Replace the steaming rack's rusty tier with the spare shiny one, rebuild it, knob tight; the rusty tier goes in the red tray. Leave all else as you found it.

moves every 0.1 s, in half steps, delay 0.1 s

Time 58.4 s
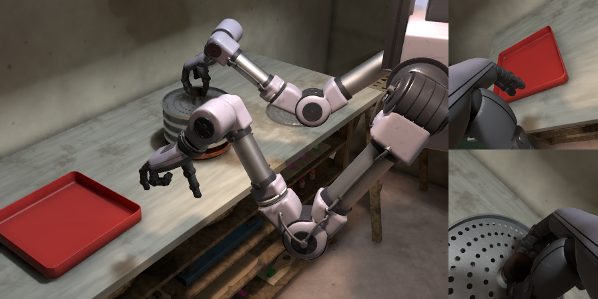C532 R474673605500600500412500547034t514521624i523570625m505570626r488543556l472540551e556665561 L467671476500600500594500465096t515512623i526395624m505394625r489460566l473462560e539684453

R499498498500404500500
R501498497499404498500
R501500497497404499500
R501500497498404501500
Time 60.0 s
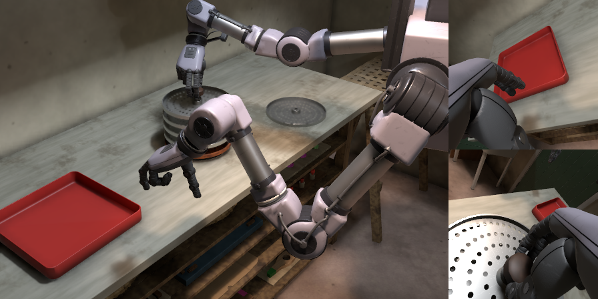C532 R474672605500600500476499403035t515520624i523570625m505569626r488543556l472540551e546632592 L467671476500600500594500465096t515512623i526395624m505394625r489460566l473462560e539684454

R500498500502534499500
R500500500500558500500t501500500i500501500m500501500
R500502500498580501500i500501500m500501500
R500502500500594500500t501496500i500505500m500505500
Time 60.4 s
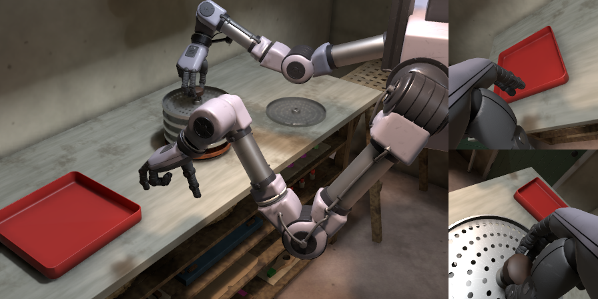C532 R474672605500600501445500417039t515517625i523572626m505571626r488543556l472540551e550645590 L467671476500600500594500465096t515512623i526395624m505394625r489460566l473462560e539684453

R498502501500604500500t500494499i501508499m500509499r500498504l500499504
R498502501498614501500t500496500i501506500r500499505l501497505
R500502500498614501500t500499500m500504500r500499505l501498506
R500502500500616500500t500502500r500499506l500499505
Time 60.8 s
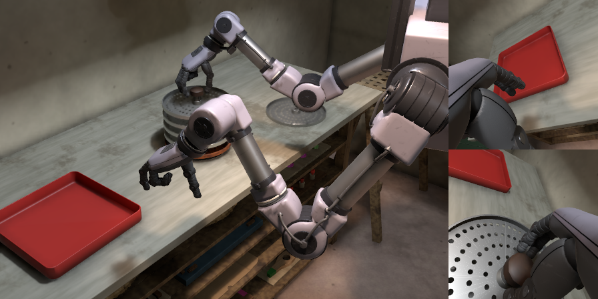C532 R474672605500600499402500482051t515513624i523579625m505580625r488542560l473538555e557662580 L467671476500600500594500465096t515512623i526395624m505394625r489460566l473462560e539684453

R498500501502616499500m500499500
R497500499501612497500r500499504l500500502
R497500499501612497500
R498500501501614497500l500500501
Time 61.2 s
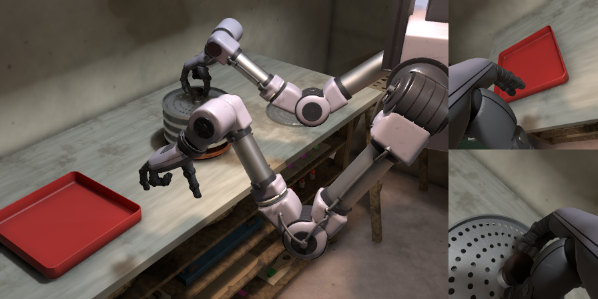C532 R474672605500600498423501563049t515514624i523579626m505579625r489540565l473538559e556665562 L467671476500600500594500465096t515512623i526395624m505394625r489460566l473462560e539684454

R499500498501616497500
R497500499503612497500
R498500501503610497500
R500498500502596499500
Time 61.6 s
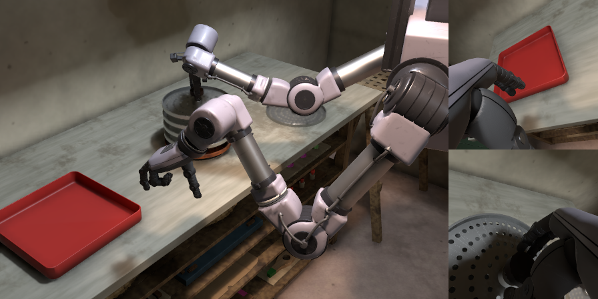C532 R474673605500600499499501600049t515515624i523579626m505579625r489540566l473538560e549654558 L467671476500600500594500465096t515512623i526395624m505394625r489460566l473462560e539684454

R501498502500572500500
R501500502500556500500
R500500500500546500500
R502498499500530500500
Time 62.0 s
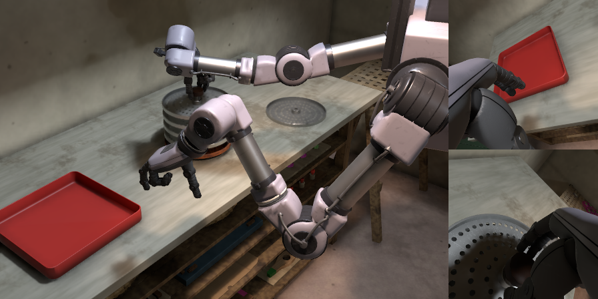C532 R474673605500600500549500587049t515515624i523579626m505579625r489540566l473538560e541634563 L467671476500600500594500465096t515512623i526395624m505394625r489460566l473462560e539684454

hold
hold
hold
R498500501500498500500t500502500i500498500m500498500
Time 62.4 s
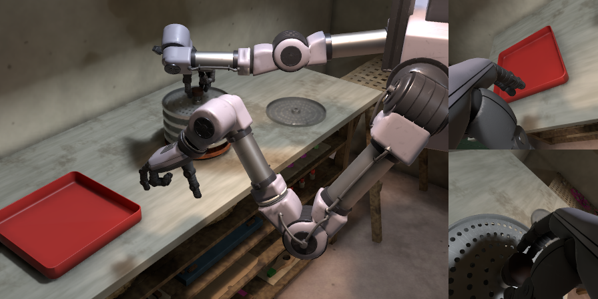C532 R474672605500600500557500582049t515515624i523579626m505579625r489540566l473538560e539625565 L467671476500600500594500465096t515512623i526395624m505394625r489460566l473462560e539684454

R500500500500496500500t500505500i499494500m500495500
R500500500500492500500t500508500i499491500m500492500
R499502498500490500500t500510500i499490499m500490500
R500500500500484500500t500506500m500495500
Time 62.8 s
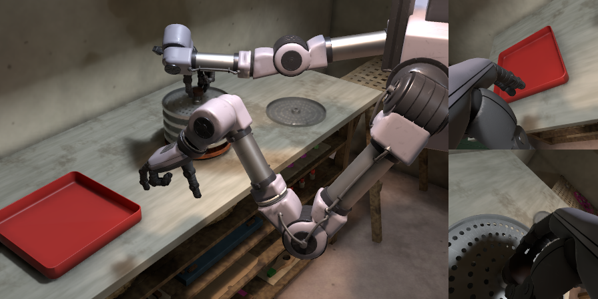C532 R474672605500600500553500585038t515519624i523572626m505573625r489540566l473538560e539628564 L467671476500600500594500465096t515512623i526395624m505394625r489460566l473462560e539684454

R500502500500472500500t500503499i500496499m500498499
R499502498500446500500t501514497i499492498m500494497r500500498l500500498
R499502498500424500500t502525493i499487497m500489496r500500497
R499500498500410500500t502528492i499485496m500487495l500500497
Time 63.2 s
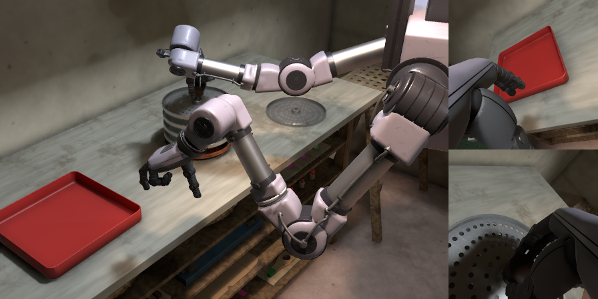C532 R474672605500600500525500597035t515521624i523571625m505571625r489540565l473538559e543641561 L467671476500600500594500465096t515512623i526395624m505394625r489460566l473462560e539684454

R500500500500398500500t502528492i499484496m500486496r500500497
R500500500500388500500r500500497l500500498
R500500500502386499500l500500498
R500500500503386501500r500500497l500500498
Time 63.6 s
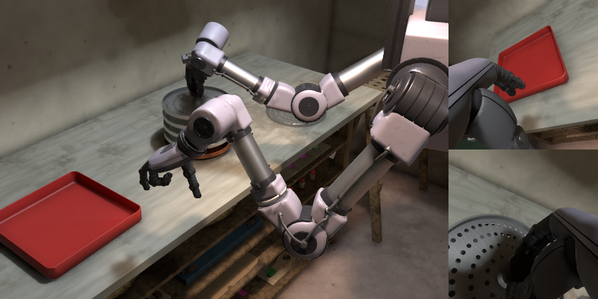C532 R474672605501600499449501586034t515521624i523570625m505571625r489540561l473538556e552659557 L467671476500600500594500465096t515512623i526395624m505394625r489460566l473462560e539684453

R500500500501384502500
R500500500500386500500r500501497l500501498
R500500500500388500500
R500500500498388501500
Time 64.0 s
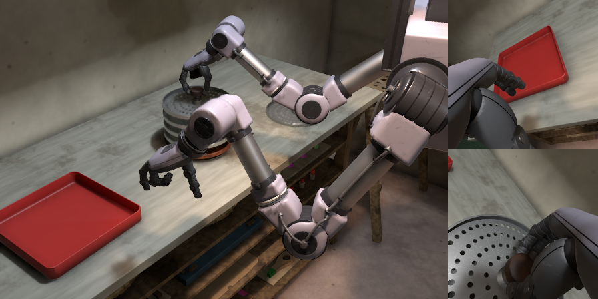C532 R474672605500600501401500517034t515521624i523570625m505570625r488541558l473538554e557665567 L467671476500600500594500465096t515512623i526395624m505394625r489460566l473462560e539684453

R500500500497386499500r500501499l500501498
R498500501499386498500
R498500501497386499500
R500500500497398499500
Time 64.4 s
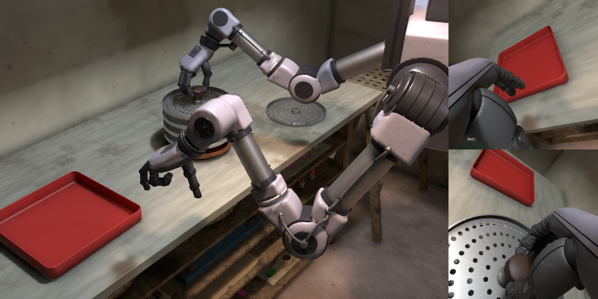C532 R474672605500600501423501436034t516520624i522569625m505569625r488542556l472539552e555658585 L467671476500600500594500465096t515512623i526395624m505394625r489460566l473462560e539684453

R500500500498418501500
R498500501498434501500
R498500501497454499500
R500500500499480498500
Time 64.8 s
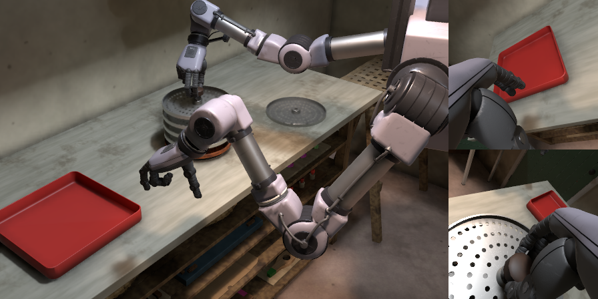C532 R474672605500600500472500404034t517521624i523570625m505569625r488542556l472540551e547637591 L467671476500600500594500465096t515512623i526395624m505394625r489460566l473462560e539684454

hold
hold
R500498500500504500500t500521495i499490498m500492497
R499498498500510500500t500506499i500497499m500497499
